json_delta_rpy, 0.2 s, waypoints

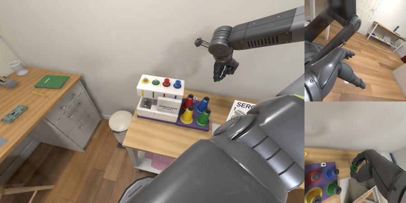R 236 -591 1049, -14 0 -99, 1 -100 0, 19, tips 15 30 123, 24 65 125, 6 65 125, -10 42 56, -22 42 51. L -83 334 539, -77 44 -47, 51 86 -3, 96, tips 15 12 123, 21 -106 124, 4 -106 125, -13 -107 122, -28 -104 102. Base. Head -37 49. Camera 58 -48 1419, 51 -40 -76, -61 -80 1

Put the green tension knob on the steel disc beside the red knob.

{"right": {"position": {"x": 4.9, "y": 5.5, "z": 14.2}, "rotation": {"roll": 0.4, "pitch": 0.3, "yaw": 2.3}, "grip": 0.05, "thumb": {"thumb_x": 0.6, "thumb_y": 16.1, "thumb_z": -5.2}, "index": {"index_x": -1.2, "index_y": -8.4, "index_z": -2.3}, "middle": {"middle_x": -0.1, "middle_y": -9.4, "middle_z": -3.4}, "ring": {"ring_x": -0.1, "ring_y": 0.6, "ring_z": -0.1}, "little": {"little_x": 0.5, "little_y": -0.4, "little_z": 0.3}}, "left": {"position": {"x": 0.1, "y": -0.1, "z": 0.0}}}
